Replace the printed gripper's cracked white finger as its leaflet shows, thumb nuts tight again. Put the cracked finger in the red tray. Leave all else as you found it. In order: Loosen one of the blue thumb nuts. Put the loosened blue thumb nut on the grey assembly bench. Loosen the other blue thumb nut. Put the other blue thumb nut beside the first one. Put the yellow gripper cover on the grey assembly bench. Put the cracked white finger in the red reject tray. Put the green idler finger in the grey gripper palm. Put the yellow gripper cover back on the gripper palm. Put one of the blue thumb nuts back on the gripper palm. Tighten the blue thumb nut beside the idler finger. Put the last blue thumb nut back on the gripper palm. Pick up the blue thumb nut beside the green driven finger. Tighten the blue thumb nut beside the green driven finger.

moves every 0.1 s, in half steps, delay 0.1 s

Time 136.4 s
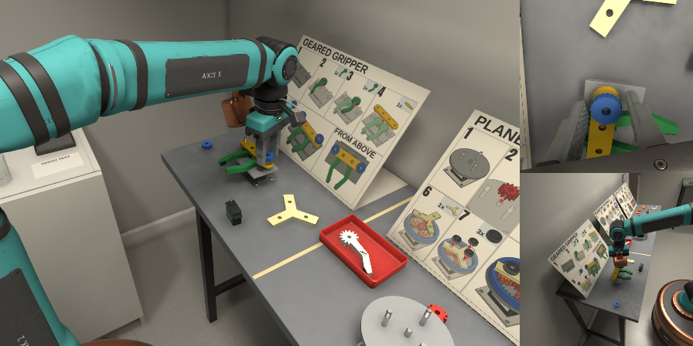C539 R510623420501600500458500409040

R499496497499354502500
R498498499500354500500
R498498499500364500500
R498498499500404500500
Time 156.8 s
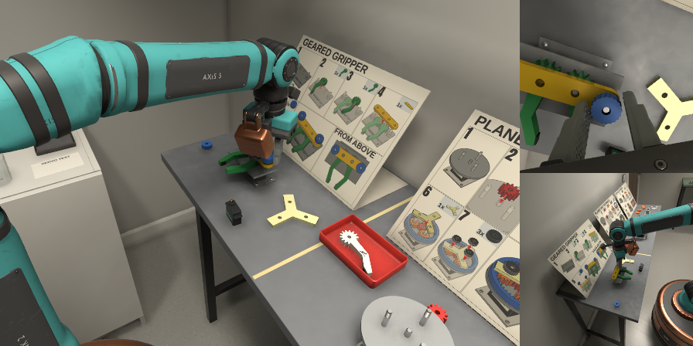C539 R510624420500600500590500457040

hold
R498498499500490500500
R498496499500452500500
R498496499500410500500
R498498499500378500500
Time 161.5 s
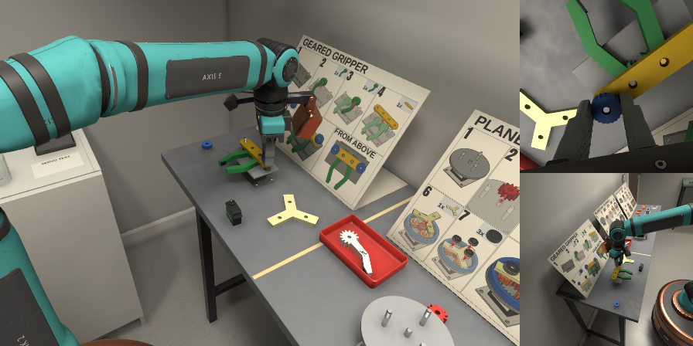C539 R510624420500600500497500600029

R498498499500630500500
R498498499500604500500
R498498499500576500500
R499498497500554500500
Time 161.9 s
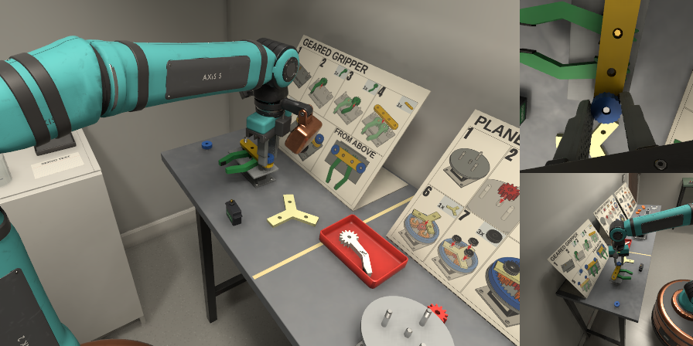C539 R509624420500600500564500577029

R499498497500544500500
R499498497500542500500
R498498499500542500500
R498498499500542500500
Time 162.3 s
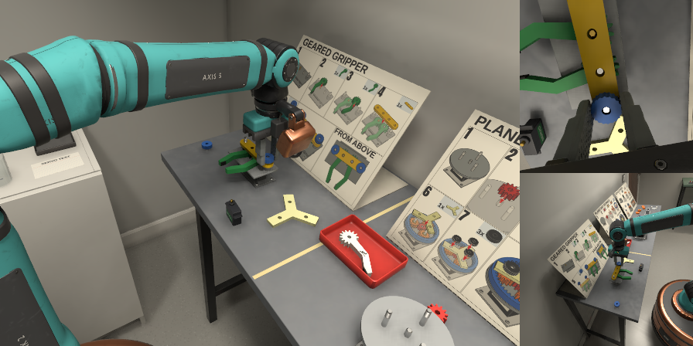C539 R509624420500600500583500556029

R498498499500540500500
R498498499500528500500
hold
hold
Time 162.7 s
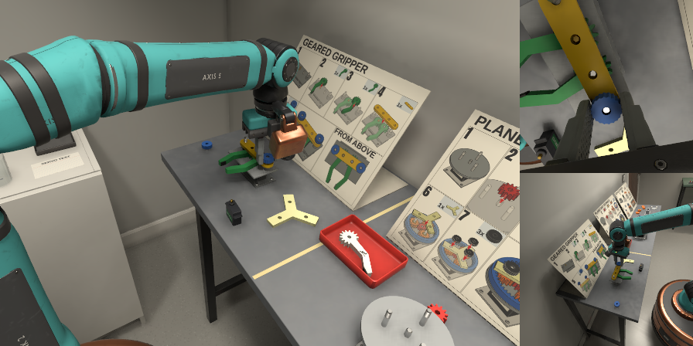C539 R509624420500600500593500537029

hold
R499498497500504500500
R499498497500512500500
R499498497500520500500
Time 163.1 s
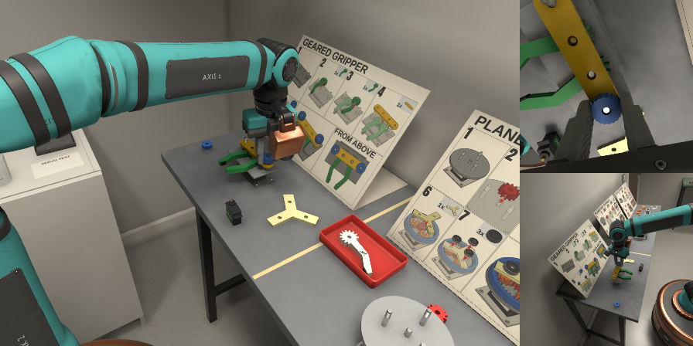C539 R509624420500600500594500534028

R499498497500528500500
R498498499500530500500
R498498499500524500500
hold
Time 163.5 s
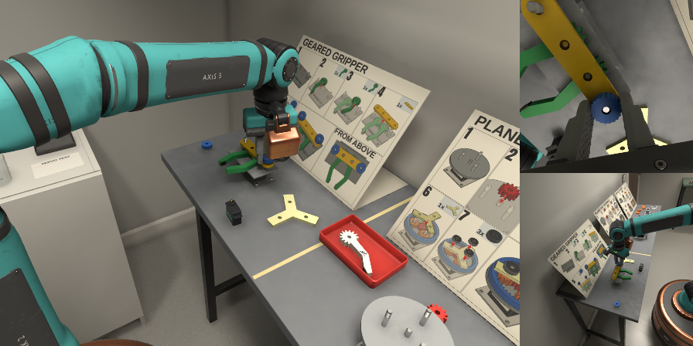C539 R509624420500600500598500520028

hold
hold
hold
R498498499500502500514
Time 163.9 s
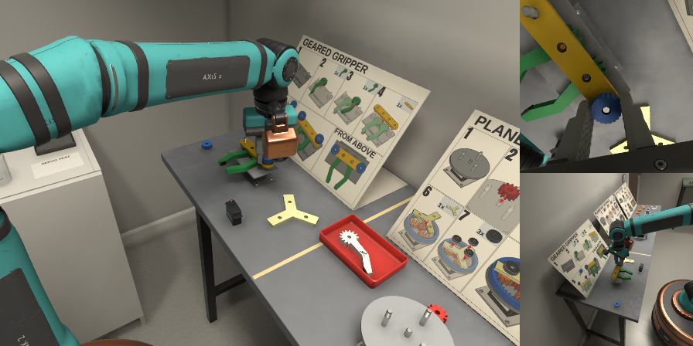C539 R509624420500600500598500518028

hold
hold
hold
R499486497
R499468497
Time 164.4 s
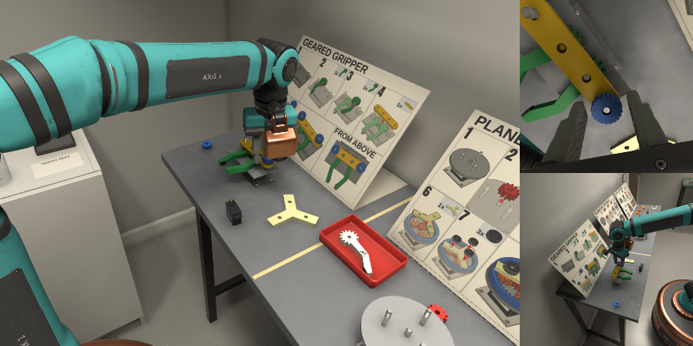C539 R509624420500600500598500517042

R486456510500486500500
R463458533500462500500
R443470553500438500500
R433482561500422500500
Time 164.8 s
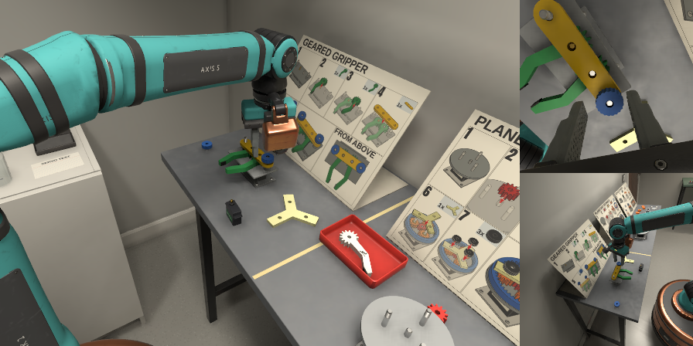C539 R507618423500600500596500528042

R434492559500416500500
R439496555500414500500
R444498551502414501500
R446498548502414501500
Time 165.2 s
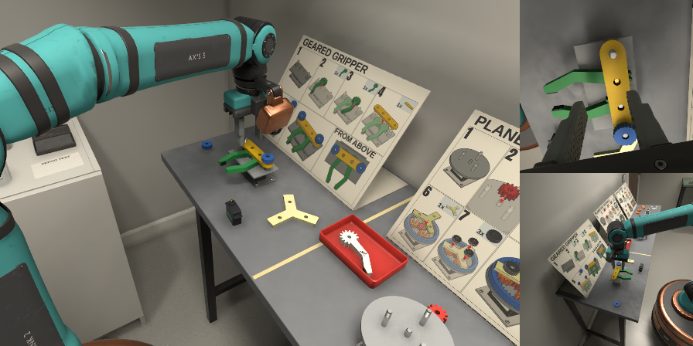C539 R496617432501600499573500568042

R447498546502414501500
R448498545500414500500
R448498545500414500500
R448498545500414500500
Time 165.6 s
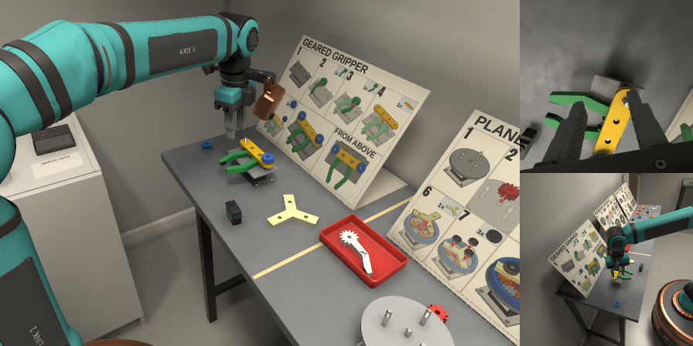C539 R488617440501600500532500595042

R447498546502414501500
R446496548502414501500
R445500550502416501500
R443506553500416500500
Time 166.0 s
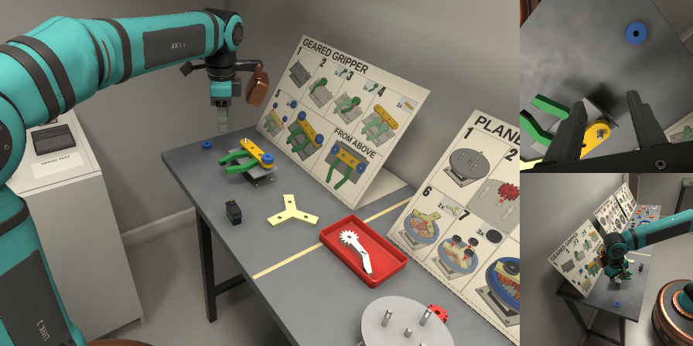C539 R480617447501600500490500600042

R442528550499418502500
R447554546499422502500
R459574535502440501500
R474582521502464501500
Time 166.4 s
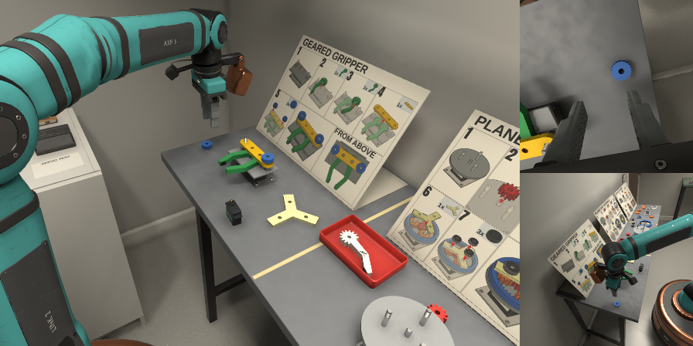C539 R471621456501600499446501584042

R486566510502484501500
R494538501
R498514499
hold
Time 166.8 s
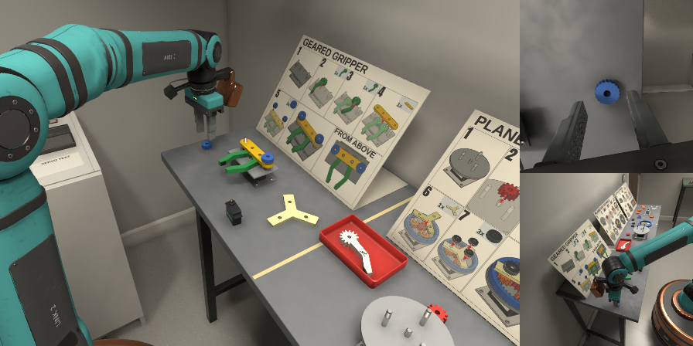C539 R468633459500600499433501574042

hold
hold
R499518497
R500536500
R500548500
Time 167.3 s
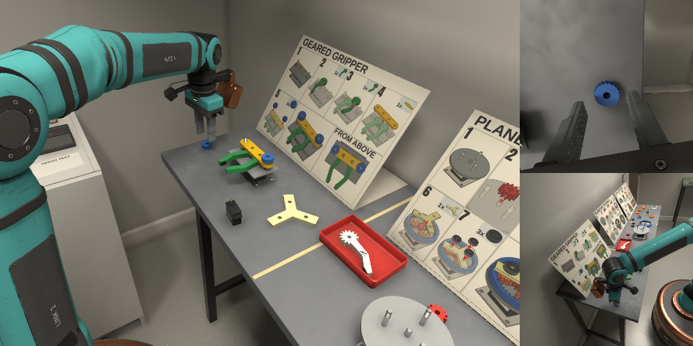C539 R468633459500600500433500574042

R500544500
R499530497
hold
hold
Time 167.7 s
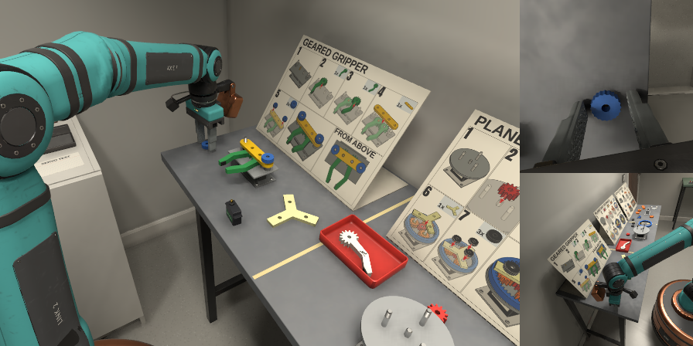C539 R468641459500600500433500575042

hold
hold
R501496498500500500482
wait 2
R499498497
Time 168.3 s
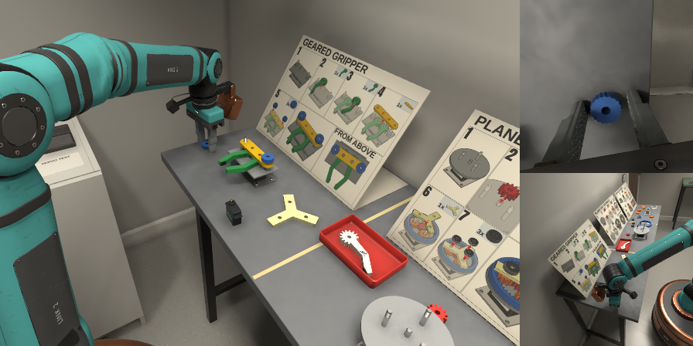C539 R468642459500600500433500575042

hold
hold
R499482497
R499454497500500500494
R502416497502496501500
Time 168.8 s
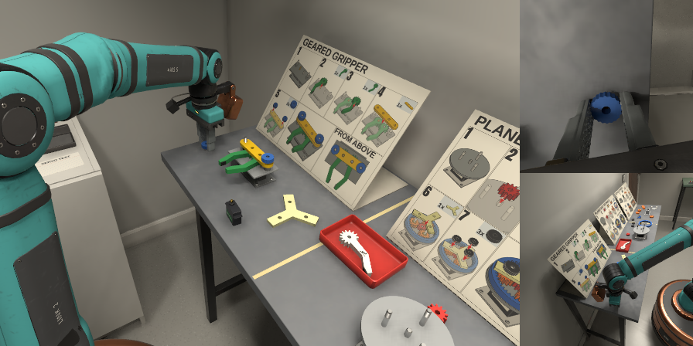C539 R468641459500600499433500575029

R506386494502486501500
R515380488500468500500
R526394479500444500500
R539422471500424500500
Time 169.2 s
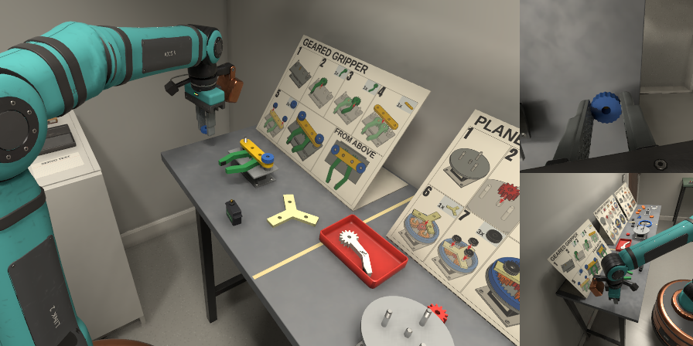C539 R469624459500600500426500567029

R548450465500414500500
R555470462500410500500
R557486462500410500500
R558492460500410500500
